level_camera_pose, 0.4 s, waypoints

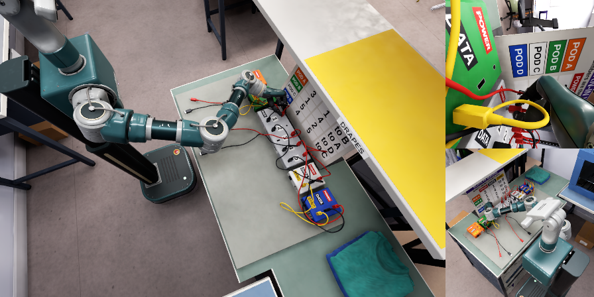R 225 826 513, 40 65 -65, 90 -12 43, 0, tips 12 38 124, 16 59 126, 7 45 63, -10 43 56, -22 41 51. Base. Camera 1723, -5 92 38, 100 5 0
R556707378540565435590488543000t500500500i500500500m500500500r500500500l500500500 B500500500

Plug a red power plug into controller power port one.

R555709377539565435590489543000t507530486i507467483r500499500l500500501
